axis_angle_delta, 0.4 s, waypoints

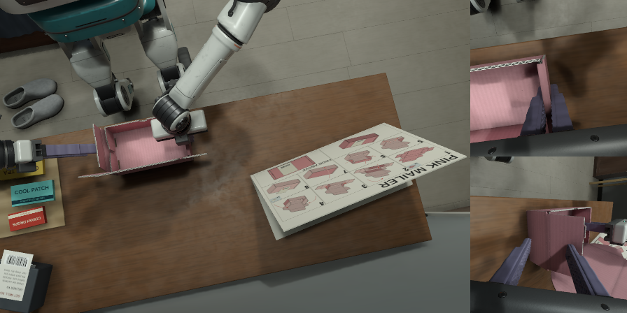R 443 -107 101, 6 76 -64, 22 62 75, 62. L 469 145 17, 1 1 -100, 9 100 1, 9. Camera 705 211 997, -15 5 -99, 29 96 0

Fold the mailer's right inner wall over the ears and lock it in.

right position: 0.4 4.4 -1.2; rotation: -0.62 -0.58 0.53 9.9; gripper: 6.2
left position: -0.1 0.0 -0.2; rotation: 0.30 0.93 0.22 0.3; gripper: 0.0
